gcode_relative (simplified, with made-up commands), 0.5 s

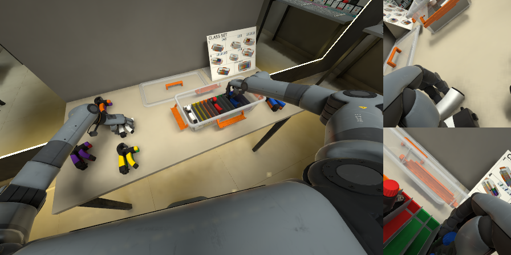R 692 -384 86, 12 4 -99, 94 32 13, 14, tips 17 30 124, 25 59 125, 6 62 124, -13 42 57. L 598 278 23, 2 2 -100, -40 92 1, 59, tips 16 -9 124, 27 -88 125, 6 -82 124, -13 -40 64. Base. Camera 118 -14 656, 55 -11 -83, -20 -98 0

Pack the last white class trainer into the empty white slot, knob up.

T1 G91 G1 X0.0 Y0.0 Z0.0 A0.0 B0.0 C0.0 S0.0
T1 M100 (thumb) -0.9 -0.1 0.0
T1 M100 (ring) -0.2 1.3 -1.0
T2 G91 G1 X-0.2 Y0.3 Z0.0 A0.0 B0.0 C0.0 S38.6
T2 M100 (thumb) 0.6 -4.4 -1.9
T2 M100 (index) -0.2 5.8 -1.7
T2 M100 (middle) 0.0 5.6 -2.1
T2 M100 (ring) -0.1 -0.1 -4.4
